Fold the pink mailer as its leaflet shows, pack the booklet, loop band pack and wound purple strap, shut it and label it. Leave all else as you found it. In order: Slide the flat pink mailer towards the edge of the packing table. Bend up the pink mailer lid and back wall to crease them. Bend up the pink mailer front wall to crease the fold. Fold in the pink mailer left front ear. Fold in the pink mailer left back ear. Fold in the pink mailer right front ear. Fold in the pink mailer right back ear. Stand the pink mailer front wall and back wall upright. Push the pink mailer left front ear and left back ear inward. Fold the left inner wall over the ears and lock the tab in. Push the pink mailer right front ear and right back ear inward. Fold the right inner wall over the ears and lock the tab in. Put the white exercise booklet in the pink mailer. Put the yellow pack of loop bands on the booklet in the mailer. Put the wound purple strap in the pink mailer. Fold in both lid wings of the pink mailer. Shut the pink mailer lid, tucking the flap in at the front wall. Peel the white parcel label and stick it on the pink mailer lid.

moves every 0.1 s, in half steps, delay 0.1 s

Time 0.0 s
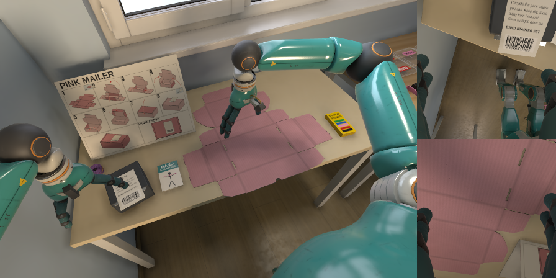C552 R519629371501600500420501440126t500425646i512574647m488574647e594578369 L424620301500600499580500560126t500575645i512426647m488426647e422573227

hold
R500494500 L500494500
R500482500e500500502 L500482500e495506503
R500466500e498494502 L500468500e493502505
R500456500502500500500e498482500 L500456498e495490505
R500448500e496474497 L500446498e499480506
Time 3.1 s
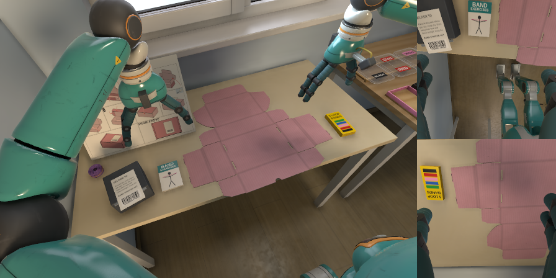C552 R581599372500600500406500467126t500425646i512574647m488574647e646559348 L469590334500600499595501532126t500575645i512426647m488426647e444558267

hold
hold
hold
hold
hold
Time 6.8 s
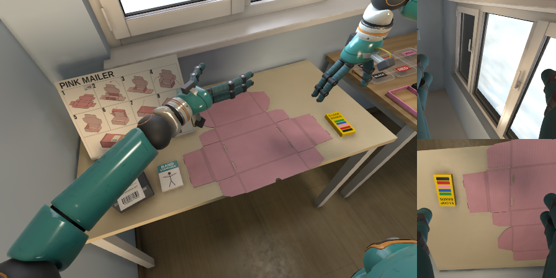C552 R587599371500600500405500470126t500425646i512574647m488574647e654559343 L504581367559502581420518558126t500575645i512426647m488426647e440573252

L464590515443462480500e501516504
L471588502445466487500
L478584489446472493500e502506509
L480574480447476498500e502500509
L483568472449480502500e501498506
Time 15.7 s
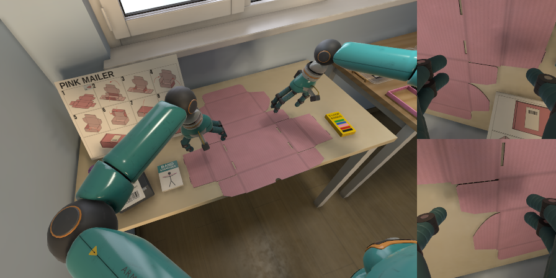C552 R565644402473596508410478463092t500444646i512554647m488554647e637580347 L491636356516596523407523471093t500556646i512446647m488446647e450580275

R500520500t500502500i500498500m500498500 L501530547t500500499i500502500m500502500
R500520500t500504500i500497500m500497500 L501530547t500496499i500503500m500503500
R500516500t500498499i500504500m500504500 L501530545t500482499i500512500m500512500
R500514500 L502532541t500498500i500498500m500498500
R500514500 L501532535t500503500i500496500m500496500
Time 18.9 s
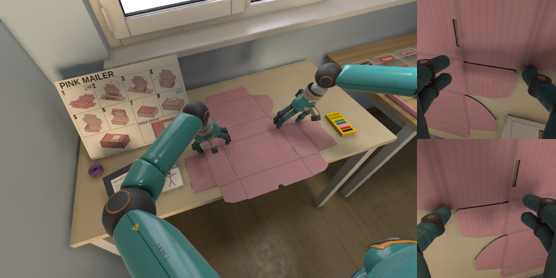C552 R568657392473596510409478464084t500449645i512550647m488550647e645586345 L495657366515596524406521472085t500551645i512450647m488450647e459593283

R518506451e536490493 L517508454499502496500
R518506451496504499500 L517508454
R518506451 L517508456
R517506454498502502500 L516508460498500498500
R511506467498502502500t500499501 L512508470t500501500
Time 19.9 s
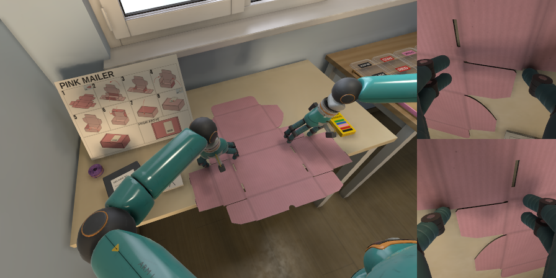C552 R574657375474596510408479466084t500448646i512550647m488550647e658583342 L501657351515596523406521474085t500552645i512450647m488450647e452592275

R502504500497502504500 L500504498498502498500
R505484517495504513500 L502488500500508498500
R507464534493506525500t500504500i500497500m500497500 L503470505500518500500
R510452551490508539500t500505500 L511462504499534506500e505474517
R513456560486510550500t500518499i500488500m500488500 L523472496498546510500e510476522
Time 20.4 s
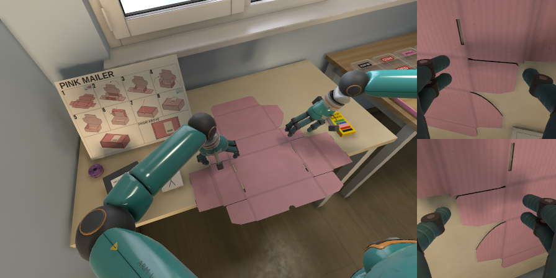C552 R575651379462592507411466470082t500449646i512549647m488549647e661582341 L501653352517596521404521484085t500552645i512450647m488450647e452591275

R515466568486512562500t500501500i500498500m500498500 L535484489498558512500t500499500
R512472572484514568500t500514498i500488499m500488499 L544492484497568514500
R511484569484516570500t500494500i500503500m500503500 L549496481497572516500
R507492567484514570500t500495500 L549496479497572516500
R504506560485512564500i500506500m500506500 L553502478497572516500
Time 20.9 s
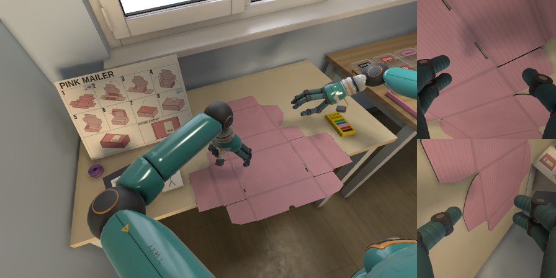C552 R577643398417556504444418489065t500459645i512541647m488541647e668595335 L512649347514599510409509541085t500552645i512450647m488450647e457587282

R500514551489512557500 L558506477497572514500
R499520535492510541500 L560512475497572514500
R500520522495506527500 L560514475499568514500e538496536
R500516512497504514500 L556522476500558512500
R499512504e482516498 L542526482500544510500
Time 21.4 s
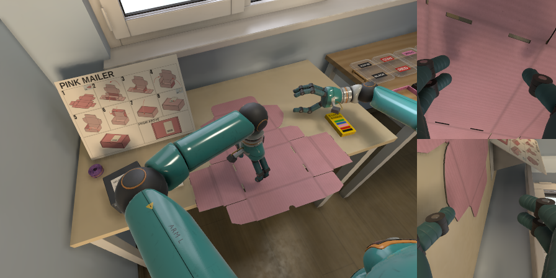C552 R577646408402519508480402500074t500454646i512545647m488545647e653613334 L527652341504600502453501588085t500552645i512450647m488450647e466587292

R500506500500500500500 L527526487500528508500
L516524493505514505500
L507520495509506504500
L501516494513500505500
L501510496515498505500
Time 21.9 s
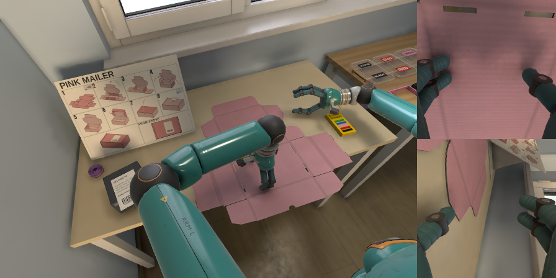C552 R577647408402519508481402500075t500454646i512545647m488545647e650615334 L532658338498600506470494595085t500552645i512450647m488450647e471589295

L501510496515500505500
L501510496514500503500
L501512496512498502500
hold
hold
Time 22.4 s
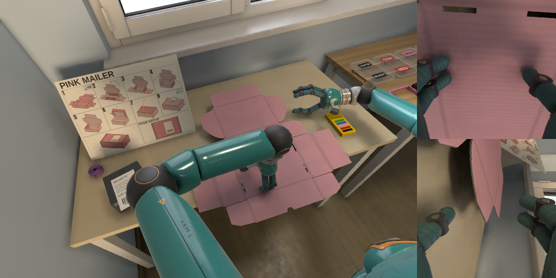C552 R577647408402519508481402500075t500454646i512545647m488545647e650615334 L533657337495598517471482594085t500552645i512450646m488450646e469590294

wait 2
Li500499501
R499502504
Lm500499500
R498500502
Lt500499501
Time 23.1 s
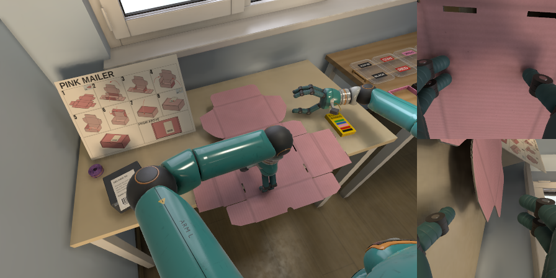C552 R576647408402519508481402500075t500454646i512545647m488545647e650615334 L533657337495598517471482594085t500552645i512450646m488450646e469590294

Lm500498501
R496502499
R473502493
R448502486498500500500 Li500498501
R436500481
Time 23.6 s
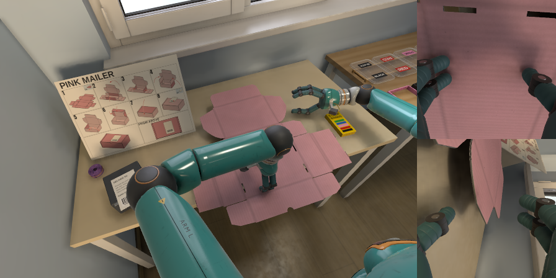C552 R574647408402519508481402500075t500454646i512545647m488545647e650615333 L533657337495598517471482594085t500552646i512450646m488450647e469590294

R434502481
R439500480502500500500 Lm500498500
R445496481504498501500e492504500 L500516502498498500500t500500499
R457492481508496500500e495498503 L498518502494498499500
R470486486513494498500e498498502 L497520504489498496500
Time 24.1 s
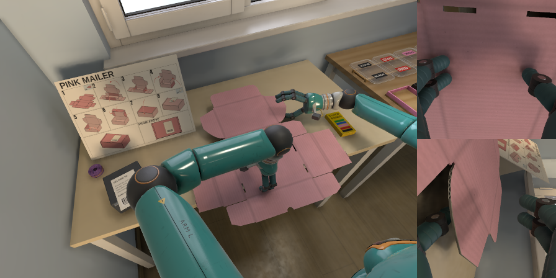C552 R558646402402519508481402499075t500454646i512545647m488545647e647619332 L533657338495599516471483594085t500552646i512450647m488450647e469590294

R485484485516492499500 L497522504485500493500
R493480484518490500500 L497522504481500492500
R502474482525488499500 L497522504483498495500
R505470476533484500500t500502500 L497522504487498495500t500500501
R509464465545478501500t500503500 L500522500491500496500
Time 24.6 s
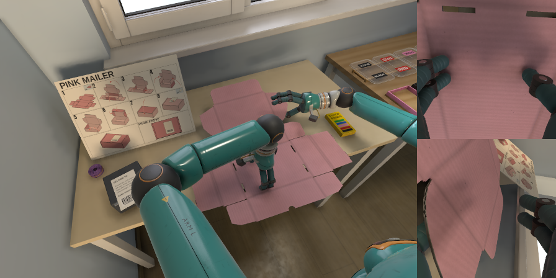C552 R554642397402519503481404481077t500451645i512545647m488545647e649618332 L532658339500600502470498595085t500551645i512449647m488449647e471590295

R513460456555472503500t500504500
R519460447560468504500e534494493 L500520498i500500501m500501500
R522464441562468504500t500505500e538492491
R525472438562466504500 Lt500502501
R525478438560466504500t500505500 Li500501501
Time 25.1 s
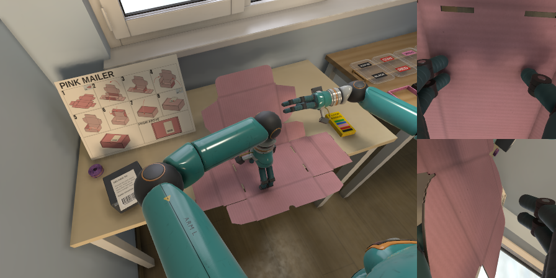C552 R558632384403518487495425434077t500452645i512545647m488545647e657617330 L532659339501600498470502595085t500550645i512448647m488448647e472590296

R523486447550470504500 Lm500501500
R516492462536478503500 L500520498496498497500t500498500i500502500m500503500
R505498487514490501500t500504500 Lt500493500i500506500m500506500
R494502511490504498500t500504500 Lt500487499i500510500m500510500
R482510537466518497500 Lt500490500m500508500
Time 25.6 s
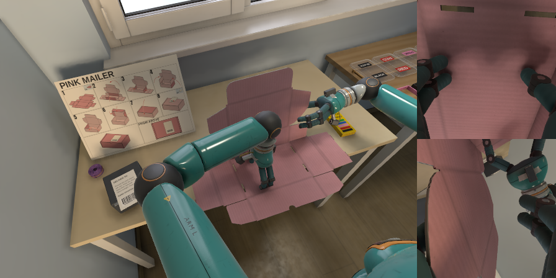C552 R563628372406523474514456411074t500454645i512545647m488545647e662618327 L532659339501600498470502595084t500550645i512448647m488450647e472590296

R477516555450528496500e477498514 Lt500494500i500508500m500505500
R473522564440534494500e473496515 Lt500497500i500505500m500501500
R475528566436534493500t500501500e469498514 Lt500499501i500503501m500500501
R479534567436534495500e465498513 L499518496t500500501i500502501m500498501
R481538566440532496500t500499500 L499514496t500501501i500501501
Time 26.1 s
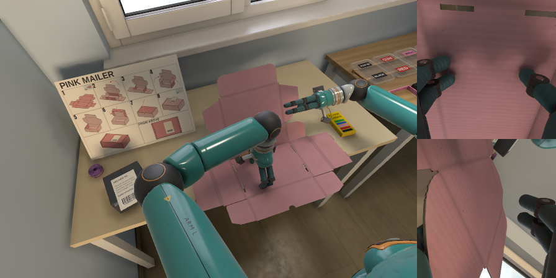C552 R557632386402518488493422438072t500456645i512545647m488545647e656617330 L532659339501600498470502595078t500548645i512451646m488454646e472590296

R486534558450528496500 L497506495498500500500m500497500
R491528547460522496500 L491496494500500500500t500502500i500499500
R496516532474514499500t500499500 L473484493502500500500i500499500m500497500
R498508518486508499500t500498500 L455474491504500501500t500503500i500498500m500497500
R498504508 L431478486
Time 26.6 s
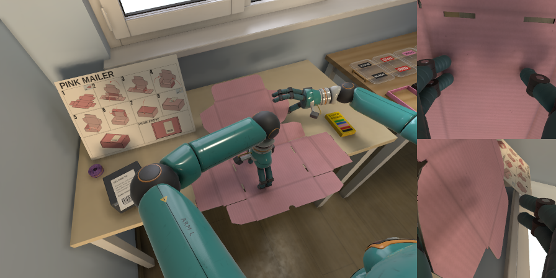C552 R554639400402519502481404478073t500455645i512545647m488545647e647616334 L530657338501600499470501595081t500549646i512451647m488452647e470589294

L409488484e441474449
L393496483500500500500
R500502498 L387498482
L390502480
L400506482
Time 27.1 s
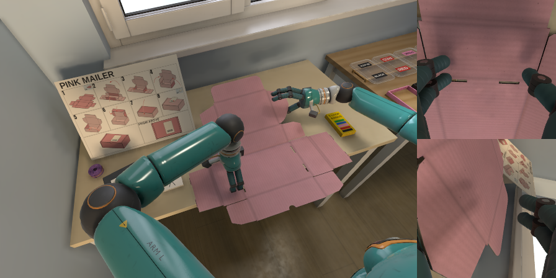C552 R554640401402519502481404481075t500453645i512545647m488545647e646616334 L505654334501600500470500595085t500552646i512450647m488450647e454583280

L421516486
L445522491
L468528496
L486530497
L498524500
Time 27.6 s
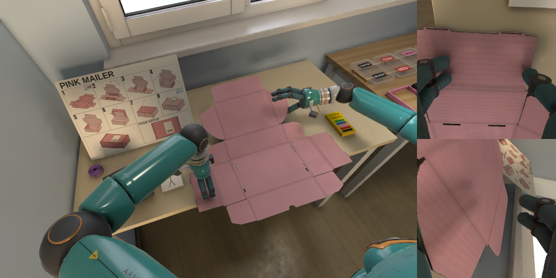C552 R554640401402519503481404480075t500453645i512545647m488545647e646616334 L486658331501600500470500595085t500552646i512450647m488450647e447582269

L498528498
L498528498502500502500
L499528496
Lm500502501
hold
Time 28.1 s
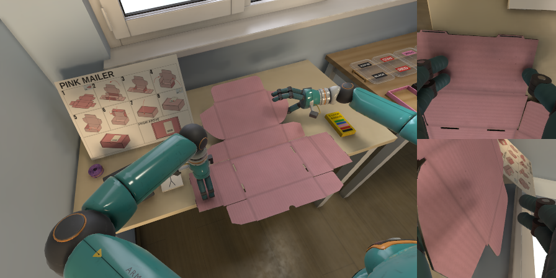C552 R554640400402519503481404480075t500453645i512545647m488545647e646616334 L486659331501600498470502595086t500552646i512449646m488448646e448583270

R498496498504498501500
R502476480526486501500 Li500502502
R508454459551474502500
R511444447562468504500e540492496 Lm500503501
R513448444564468505500
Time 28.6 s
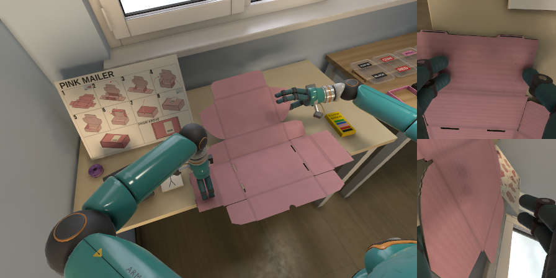C552 R555633394402518495486412455075t500453645i512545647m488545647e649616333 L486659331501600498470503595086t500552646i512449646m488448646e448583270

R516454438564466505500
R521462433562466504500t500501500 Lm500503502
R525474425561468502500e546496483 Li500503503
R529484418559470501500e555496478 Lm500504502
R532494411553472500500e561498469 Li500503502
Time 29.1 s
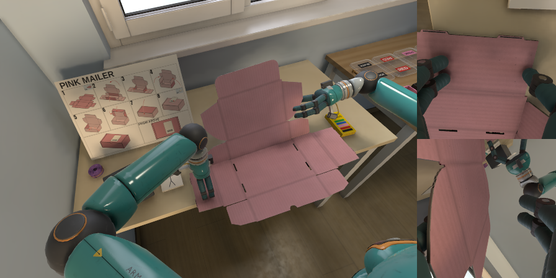C552 R561623375405523477510453412076t500452645i512545647m488545647e660615330 L486659331501600498470503595087t500552646i512449647m488448647e448583270

R531504406545478497500t500502501e564500464
R529512404534484494500t500503501e568498456 Lm500505501
R527522403524488494500e564498454
R527532407513494494500t500504500e559498451 Lt500499499i500504501
R523540415505496495500t500504500
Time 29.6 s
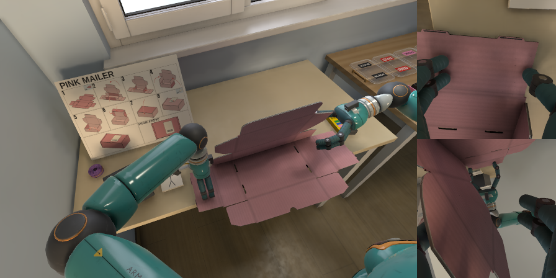C552 R571626349410535473523484404076t500452646i512545647m488545647e678614319 L486659331501600497471503596087t500552646i512449647m488448647e448583271

R518540430501498496500t500505500 Lm500506500
R514534450500498498500
R507522473
R502510492t500503499 Lt500499501i500503502
R493492515t500502499 Lm500506501
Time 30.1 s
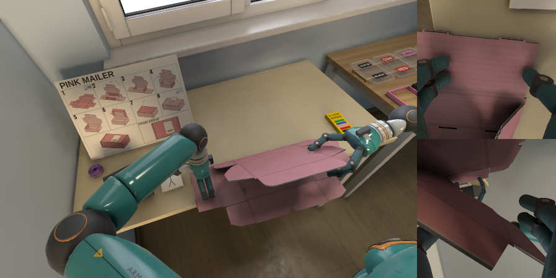C552 R575634335411537472524486404074t500455646i512545647m488545647e688616308 L486659331501600497470503595086t500552645i512450646m488449646e448583270

R487478536
R479466563498500502500e469490543
R473460584495502505500t500499500e455492554
R468462600489504506500e440498555 Lm500507501e497502493
R465472605480508506500t500498500e430504553
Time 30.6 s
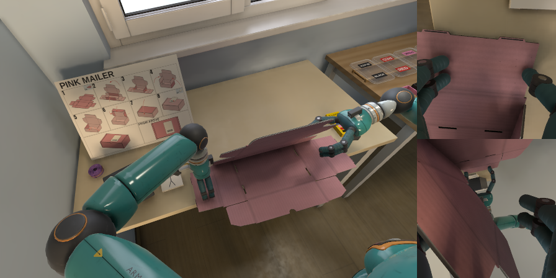C552 R570627350410534472524484404072t500456645i512545647m488545647e681614317 L486659331501600497470503595085t500551645i512449646m488449646e448583271

R465482605470514506500e429504547
R466494599460520506500e433504540 L498526498
R478500589455522503500t500499501e447498530 L498520498t500500501
R495504578455522499500 L498512498
R524504566464518499500t500499500 L501496496i500503502m500507501
